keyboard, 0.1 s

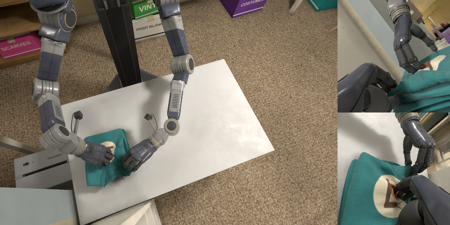R -263 844 158, -23 97 2, 96 22 -19, 70, tips 15 4 124, 21 89 125, 4 89 125, -12 90 122, -27 88 109. L -136 856 122, -54 71 -45, 54 71 46, 1, tips 17 -42 123, 21 -59 126, 4 -56 125, -12 -55 122, -28 -57 109. Base. Camera 922, 4 92 38, 100 -4 0

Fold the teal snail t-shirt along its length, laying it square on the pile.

R> a1 w1 L> r1 z16 thumb 0 3 0 index 0 -1 0 middle 0 -1 0 ring 0 -2 0 little 0 -2 0
